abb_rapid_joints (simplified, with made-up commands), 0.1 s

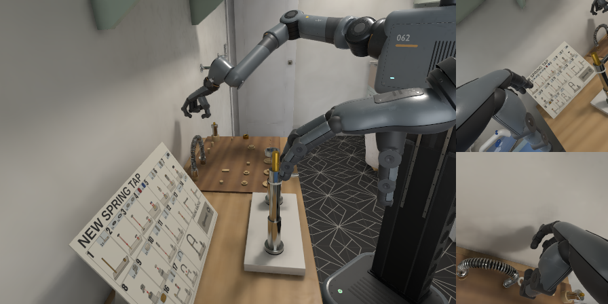R joints 38 101 -66 99 53 -47 93, 543 -604 232, 8 4 -100, 56 -83 2, 24, tips 17 18 108, 26 74 109, 6 44 75, -13 41 67. L joints 58 50 -28 77 91 -67 -29, 717 188 387, 15 -21 -97, -55 79 -26, 96, tips 17 13 122, 29 -106 123, 6 -107 125, -18 -107 121. Torso joints 777. Base. Camera 983 374 570, -46 -78 -42, -85 53 -6
T_ROB_R: MoveAbsJ [38.3,100.9,-66.3,99.4,53.3,-46.8,93.4], v10, fine, tool0;
T_ROB_R: g_MoveTo 24.3;
T_ROB_R: Set_thumb [17.3,18.2,107.6];
T_ROB_R: Set_index [26.5,74.2,109.2];
T_ROB_R: Set_middle [5.6,43.8,74.7];
T_ROB_R: Set_ring [-13.1,40.6,66.8];
T_ROB_L: MoveAbsJ [57.7,49.8,-27.7,77.5,91.1,-67.3,-29.2], v10, fine, tool0;
T_ROB_L: g_MoveTo 96.0;
T_ROB_L: Set_thumb [16.9,12.7,121.9];
T_ROB_L: Set_index [29.1,-106.0,123.5];
T_ROB_L: Set_middle [5.6,-106.9,124.6];
T_ROB_L: Set_ring [-18.0,-107.0,121.0];
Set_torso [777.0];
Set_base [0.0,0.0,0.0];

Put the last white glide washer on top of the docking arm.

T_ROB_R: MoveAbsJ [36.7,98.1,-71.8,94.6,48.5,-40.7,98.0], v400, fine, tool0;
T_ROB_R: Set_thumb [17.2,17.8,107.2];
T_ROB_R: Set_index [26.5,73.9,109.4];
T_ROB_R: Set_middle [5.6,43.3,75.1];
T_ROB_L: MoveAbsJ [57.6,49.8,-27.8,77.4,91.1,-67.2,-29.3], v10, fine, tool0;
